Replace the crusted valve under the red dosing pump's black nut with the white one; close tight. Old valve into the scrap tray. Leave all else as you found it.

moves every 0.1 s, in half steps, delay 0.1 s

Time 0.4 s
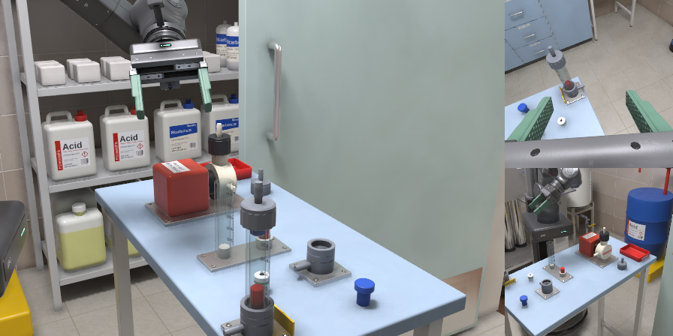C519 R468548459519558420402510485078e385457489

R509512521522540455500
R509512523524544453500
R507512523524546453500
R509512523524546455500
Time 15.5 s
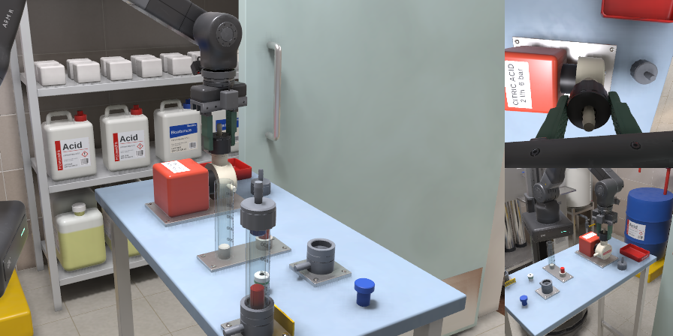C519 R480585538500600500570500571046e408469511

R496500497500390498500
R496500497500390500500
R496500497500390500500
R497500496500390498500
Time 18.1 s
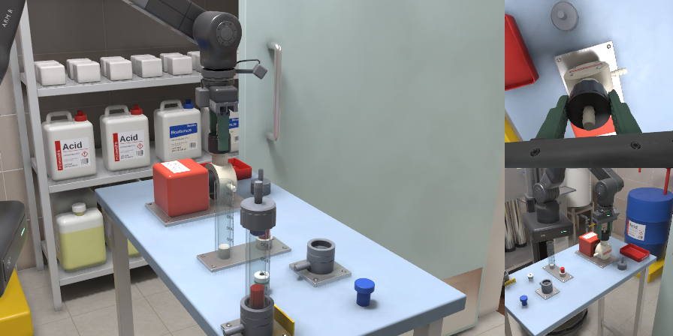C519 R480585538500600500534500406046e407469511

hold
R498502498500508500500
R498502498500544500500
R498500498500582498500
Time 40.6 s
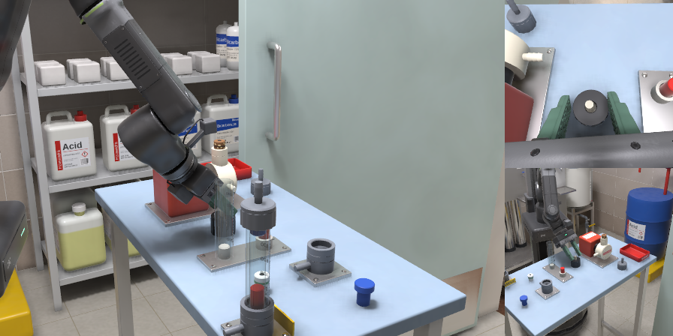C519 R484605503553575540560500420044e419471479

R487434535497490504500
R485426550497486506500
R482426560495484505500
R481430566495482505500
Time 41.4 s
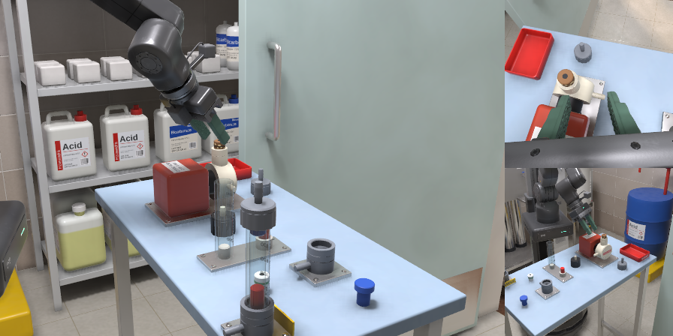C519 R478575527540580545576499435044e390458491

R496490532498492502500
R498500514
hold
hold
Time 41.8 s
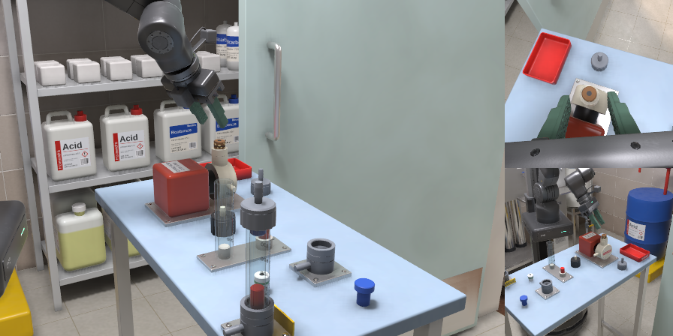C519 R477571535535582545580499440044e388458493

R499500496
R500502498
R504516503
R509532507
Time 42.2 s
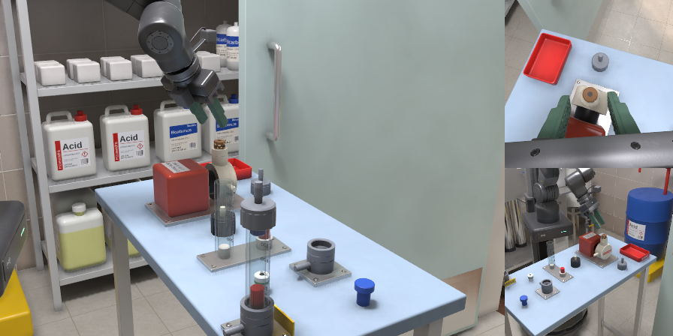C519 R477572536535582546580500439044e388458493

R513544512
R512548514
R511540511
R507530509
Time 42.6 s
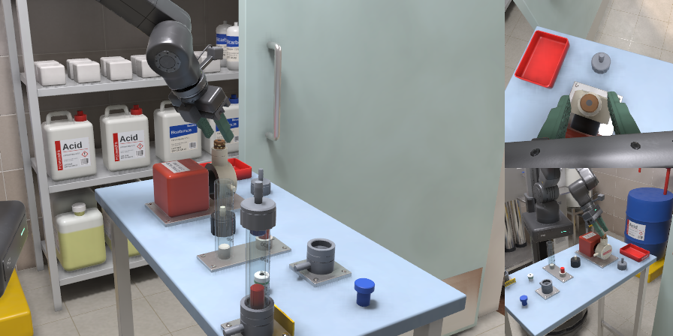C519 R480581539535582546580500440044e396461497

R502516502
hold
hold
hold
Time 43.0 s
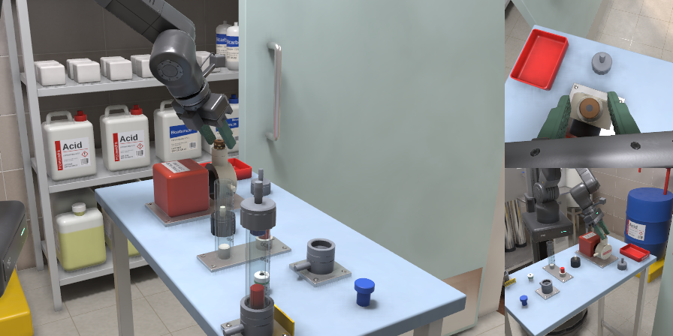C519 R481584540535582546580500439044e400463498

hold
hold
R501500496
hold
R499500496
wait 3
R499502496500500502460
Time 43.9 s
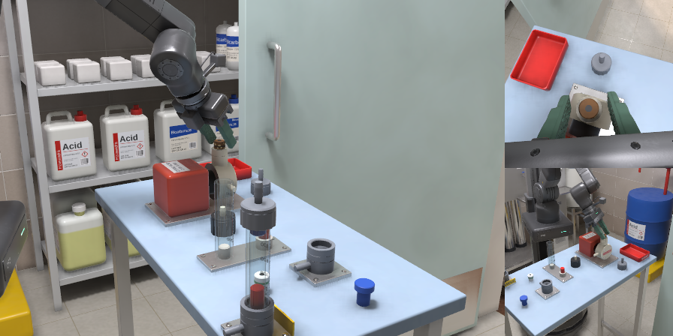C519 R481583540535582546580500439044e399462498

R499502496500500502460
R499502496500500500460
R499500496500500498460
R499500496500500498477
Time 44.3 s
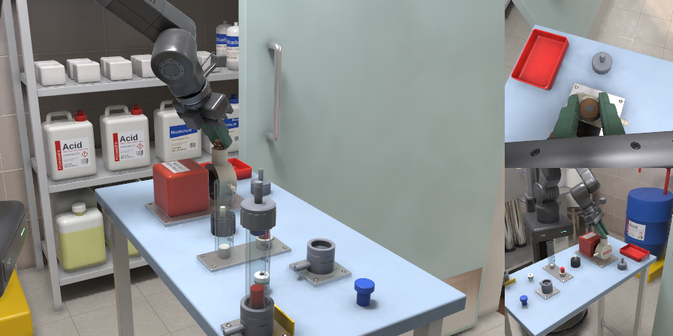C519 R481583540535582546580500440023e400463498

R499502496
R499494496
R499482496
R499470496
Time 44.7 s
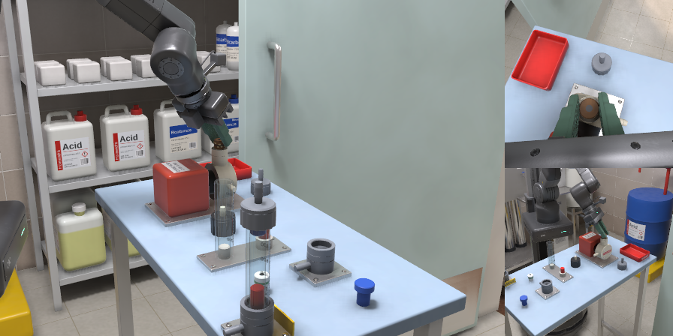C519 R481582540535582546580500440022e399462498

R499466496
R499472496
hold
hold
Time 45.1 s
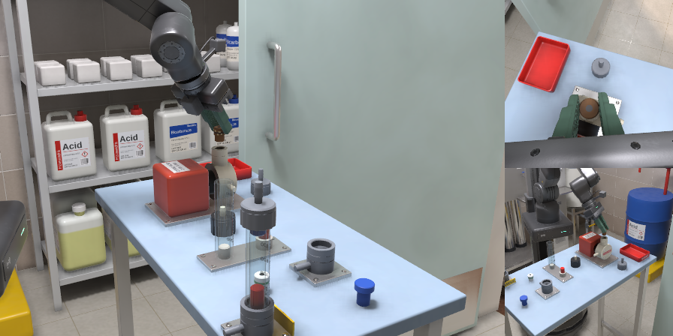C519 R481576540535582546580500439022e394460496

hold
R499496510500496500500
R499492526500492500500
R500504548500490500500
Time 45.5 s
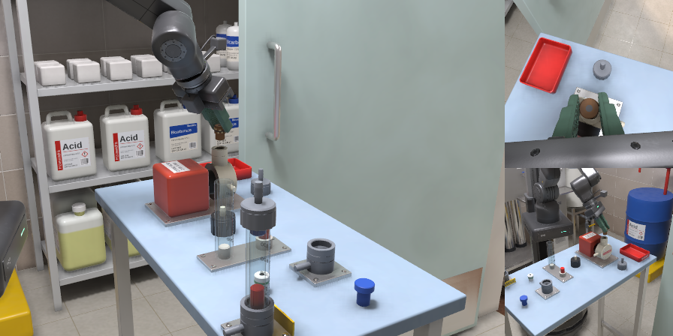C519 R481575542534582546581500441022e394460497

R501520569502486500500
R503534583502482500500
R503542587502482500500
R501548587500484500500
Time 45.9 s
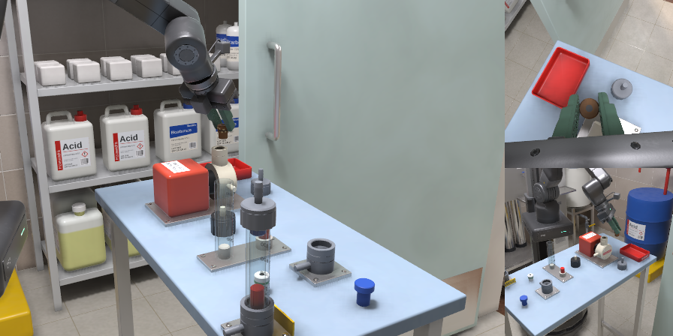C519 R482580558528582550587500451022e400464504

R501550585500484500500
R501556581502486498500
R502560575502488498500
R502564561500488500500
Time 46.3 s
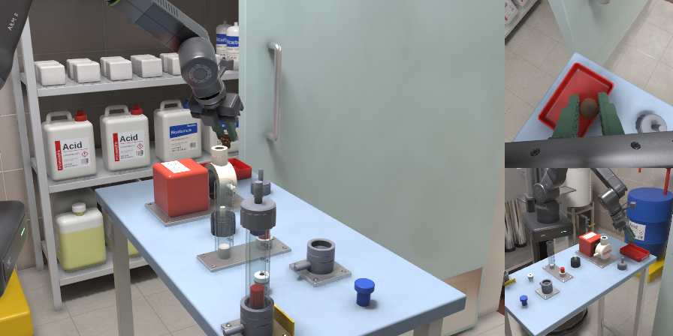C519 R483592577523582553592500461022e409472516

R500564542500492500500
R499556520502496500500
R497548504
R499538496
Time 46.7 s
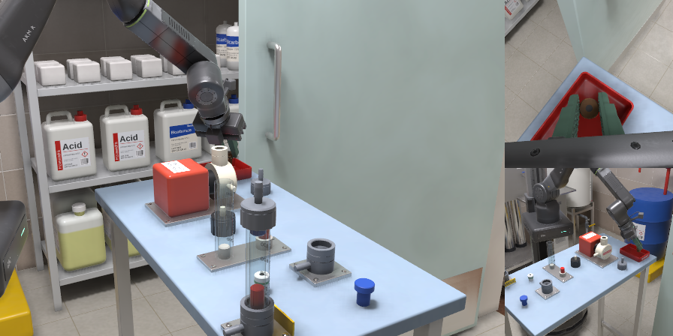C519 R483605586520582554594500466022e417481526

R499528496
R498514498
hold
R497502496
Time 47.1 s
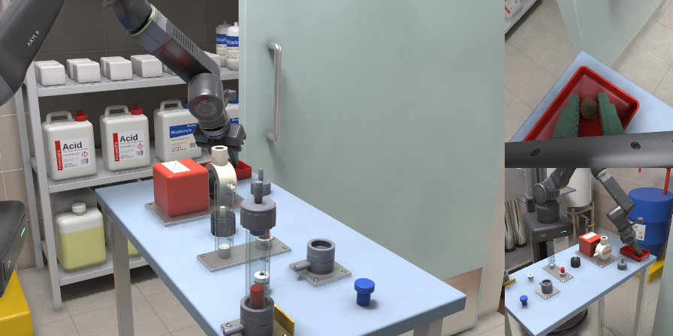C519 R483610586520582554594500466022e420485528

hold
R499500496500500500520
hold
hold
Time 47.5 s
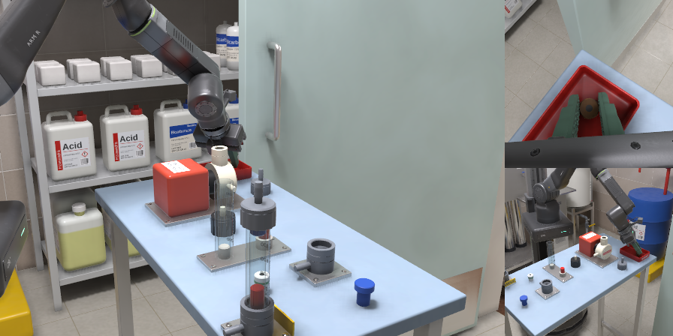C519 R483610586520582554594500466022e420485528

hold
hold
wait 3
R497482496
R497458492
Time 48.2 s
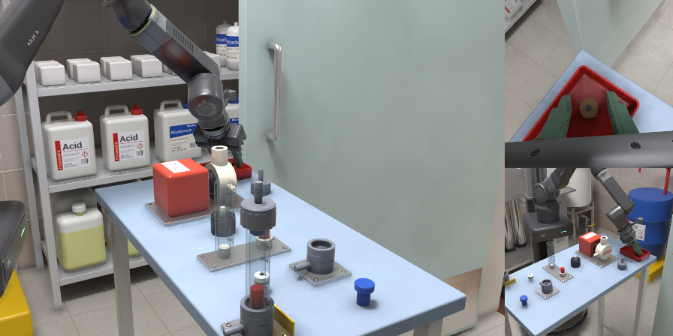C519 R483610586520582554594500466042e420485528

R495436475502504498500
R494426455502506498500
R493426432502510498500
R493434416502512500500
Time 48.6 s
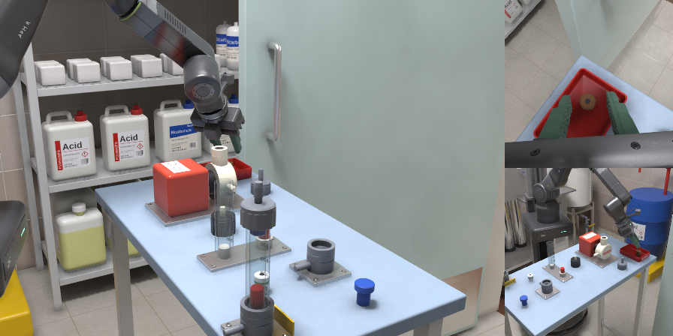C519 R483598581522581554593500463042e413476521

R492444408502514500500
R491450404502516498500
R491456400502516498500
R491460398502516498500
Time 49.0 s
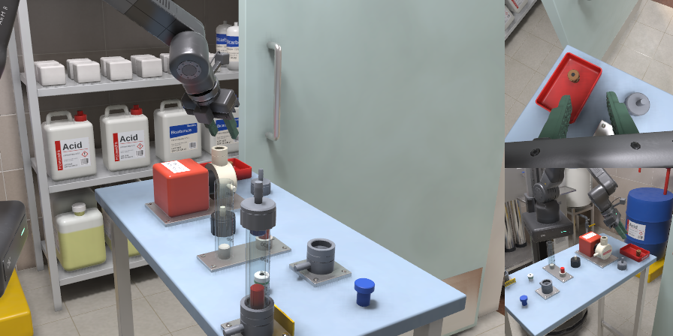C519 R481584562528580553588500453042e403466507

R494466396502518500500
R494468394502520500500
R494472392502520498500
R494476392500520498500
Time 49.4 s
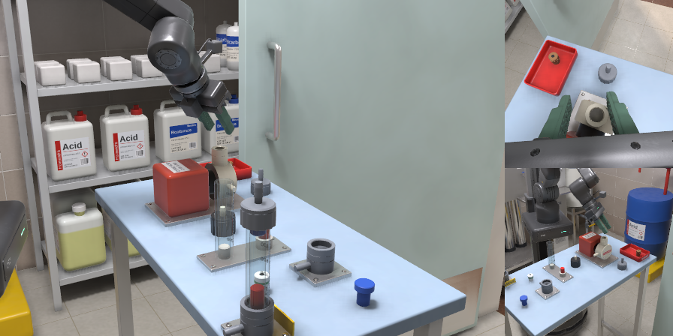C519 R480576540536579550581501442042e394460495

R496480393500522498500
R498482391502522498500
R499486389502522498500
R499490387500524498500
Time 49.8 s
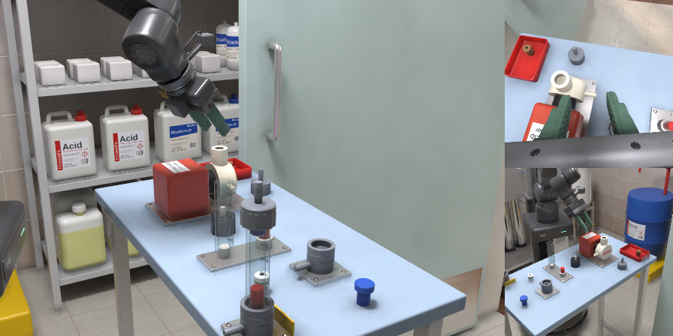C519 R480570517545577545571500429042e386457486

R501494387500524498500
R503498387500524498500
R505504386500524500500
R505510386500524498500
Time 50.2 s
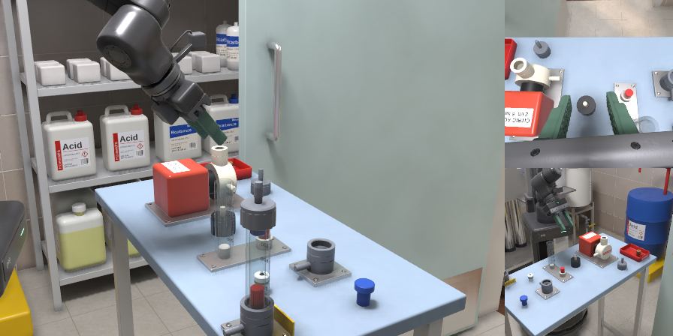C519 R480568493553576537557500418042e382456481

R509518386500524498500
R513526389500524498500
R518536395500522498500
R521548402500522498500
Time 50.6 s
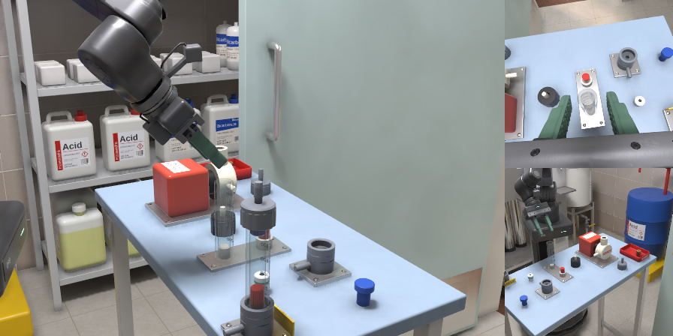C519 R483571468560575527541500409042e387457474

R529562415500520498500
R533576432500516498500
R537584452500510498500
R536582473500506498500
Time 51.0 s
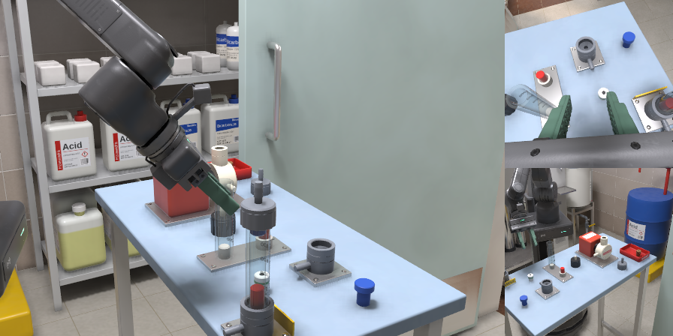C519 R490584450565574519528500404042e402464464

R528566488500504498500
R519544496
R506522499
R500508498
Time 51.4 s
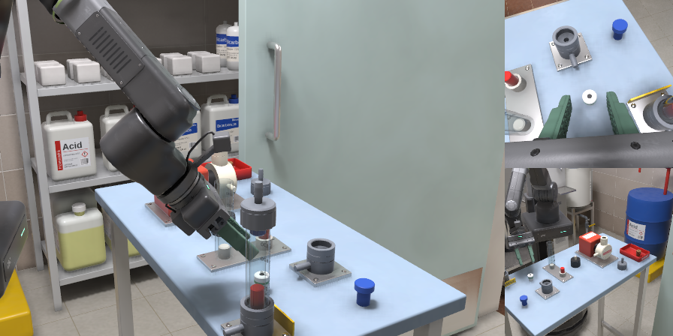C519 R497598447566573517525500403042e416472457

hold
R498502498
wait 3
R496504499
hold
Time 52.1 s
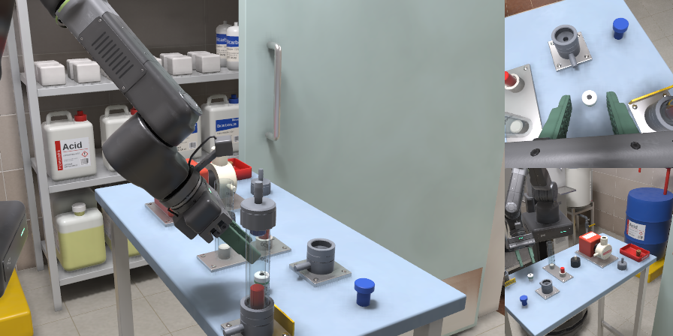C519 R497599447566573517525500403042e417473457

hold
hold
R506518499
R514534502
R520546503
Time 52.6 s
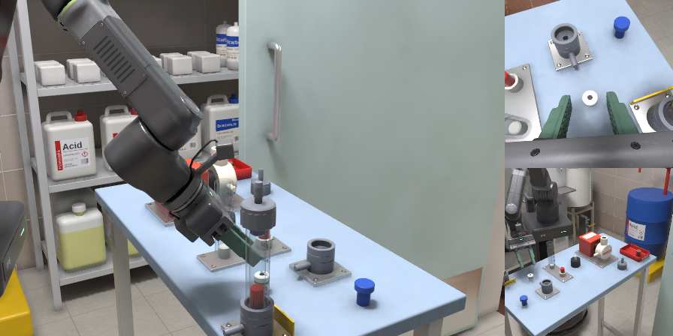C519 R498601448566573517525500403042e418474457

R522546503
R518540502
R512532502
R504518499
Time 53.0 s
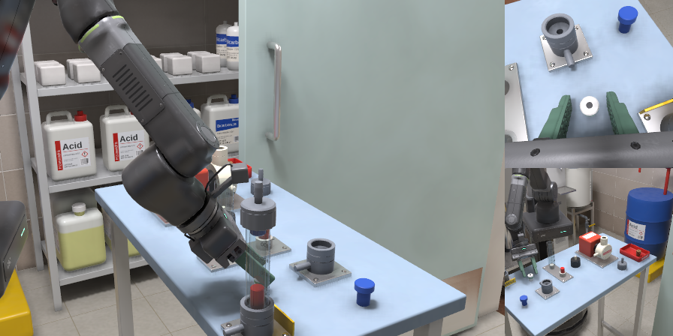C519 R503610449566573517525500403042e426480454

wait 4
R498502498500500500460
R498502498500500500460
R498502498500500500460
hold
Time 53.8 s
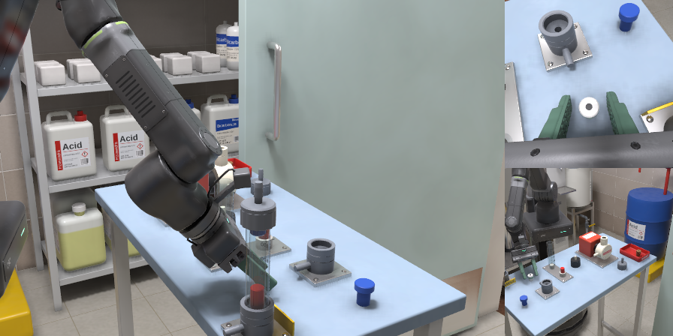C519 R503611449566573517525500403042e427482454

R496502497502500500461
hold
R498496498
R498482500
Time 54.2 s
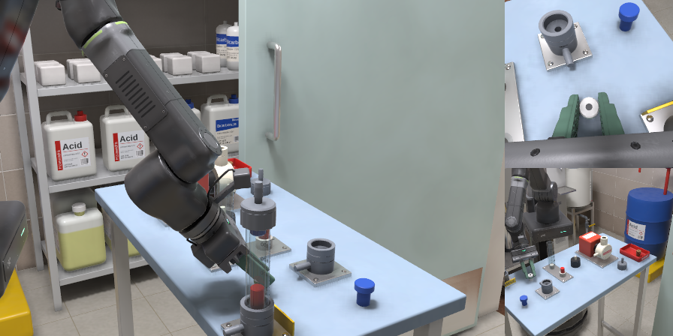C519 R503611449566573517525500403022e427482453

R498470500
R498466498
R498476498
R498490498
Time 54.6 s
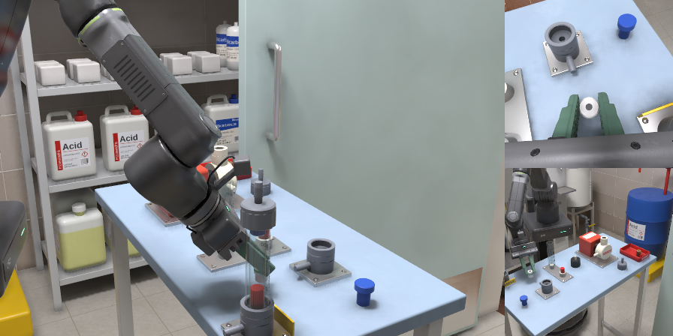C519 R503605449566573517525501403022e424478456

hold
hold
R496484497
R496462501
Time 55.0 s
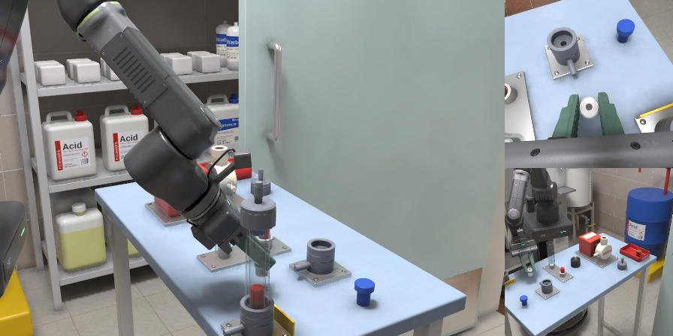C519 R503604449566573517525501403022e423477457

R494436513500498498500
R493422523500496500500
R487418539500492500500
R485420554500490500500
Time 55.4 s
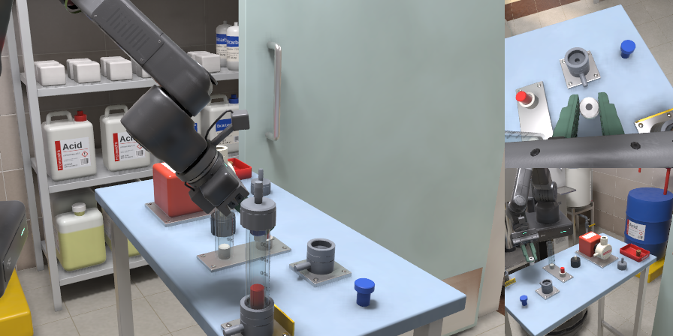C519 R502588453566573519527500404022e414470463

R483428566500486500500
R480438576500484500500
R479450584500482500500
R478456588500480500500
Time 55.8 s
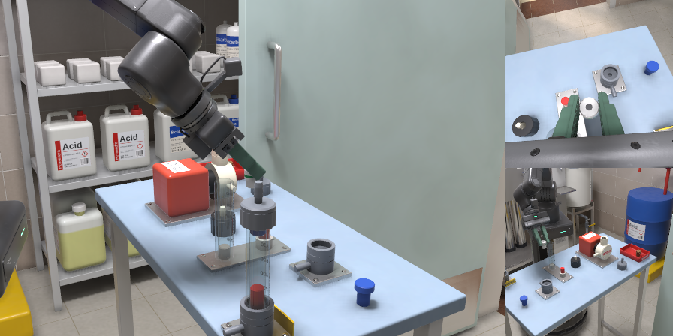C519 R498573469563573525537500407022e400462473

R476464592502480500500
R475470596502478500500
R475478598502478500500
R473484597500478500500
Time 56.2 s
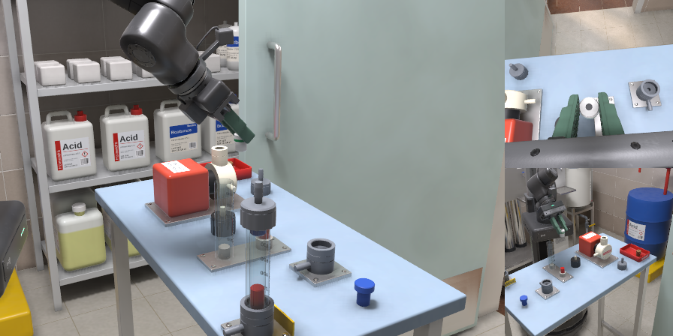C519 R493565491558573535551500414022e390458480

R473492597500476500500
R475496600502476498500
R475504600502476500500
R473510597502476500500
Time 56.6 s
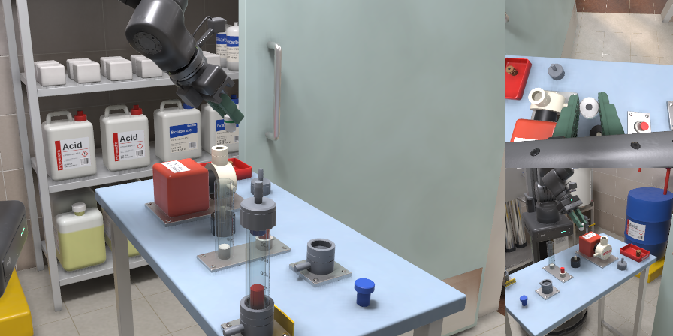C519 R488563514552573544565500424022e385457485

R473522595502476500500
R476534590500478500500
R480546572500482500500
R483554550502488500500
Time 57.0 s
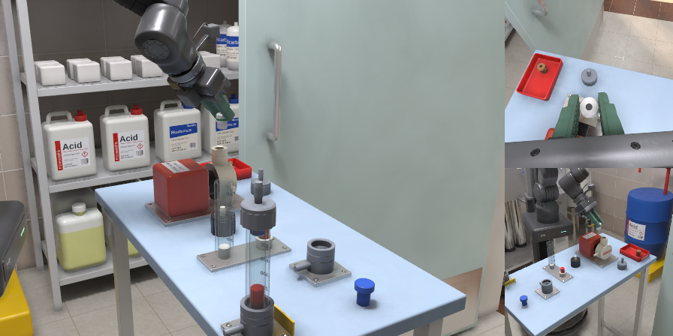C519 R483569535543574552577500436022e388458490

R491550525
R495540505
R496522497500498500500
R499508496
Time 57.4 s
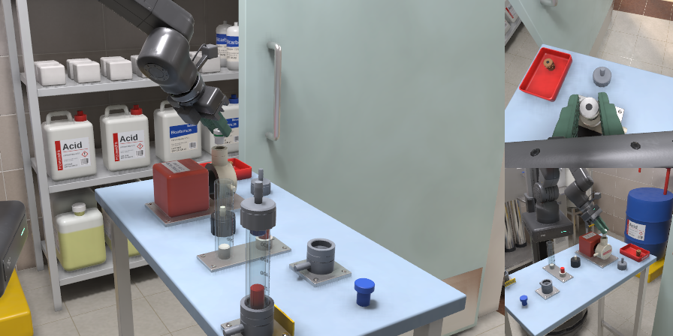C519 R481578540541573554580500439022e396461494

hold
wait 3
R497502494
hold
hold
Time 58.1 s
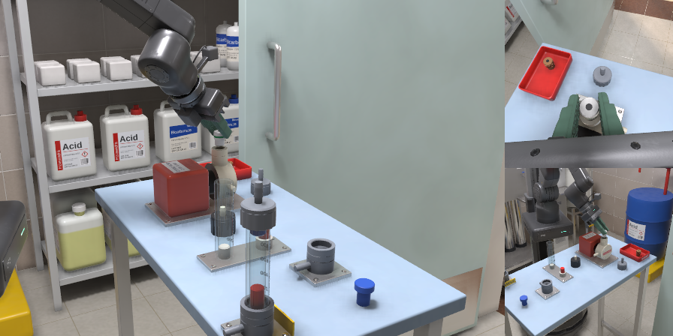C519 R481578540541573554580500440022e397461494

R499500496
hold
hold
R499512496
R499522496
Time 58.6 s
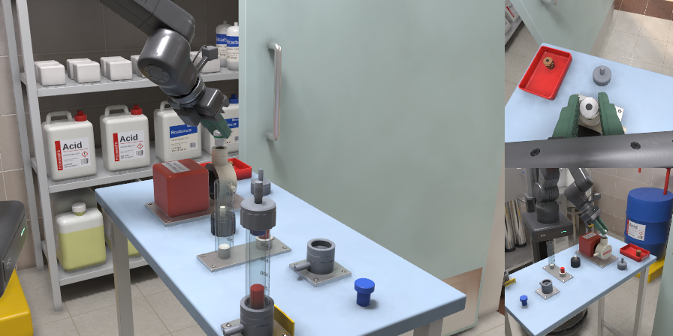C519 R481578540541573554580500440022e397461494

R499526496
R497524496
R499520496
hold
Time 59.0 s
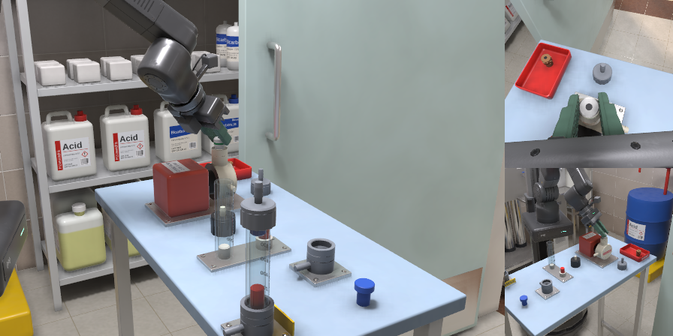C519 R481583540541573555580500440022e401462495

hold
R497502496500500500522
hold
hold
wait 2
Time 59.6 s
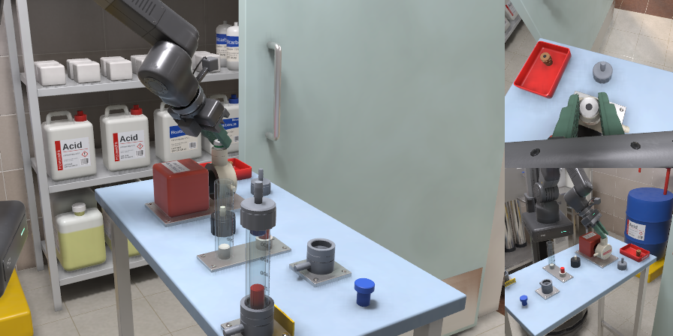C519 R481583540541573555580500440026e401463495

hold
hold
hold
R499482496
R499464492
